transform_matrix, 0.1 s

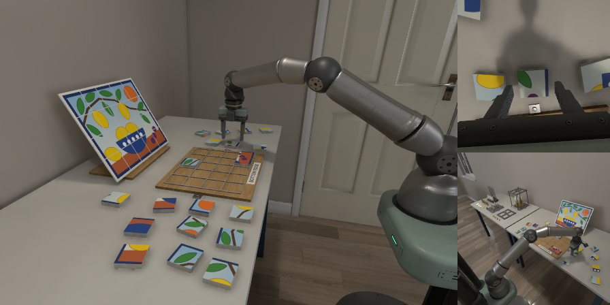R 666 -259 42, 0 0 -100, -100 6 0, 66. Base. Camera 445 789 415, 20 -90 -38, -97 -23 2
matrix: -0.057 -0.998 0.003 0.666 -0.998 0.057 -0.001 -0.259 0.001 -0.003 -1.000 0.042; gripper: 0.066
base: 0.000 0.000 0.000

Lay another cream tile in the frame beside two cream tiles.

matrix: -0.066 -0.998 0.003 0.666 -0.998 0.066 -0.001 -0.258 0.001 -0.003 -1.000 0.035
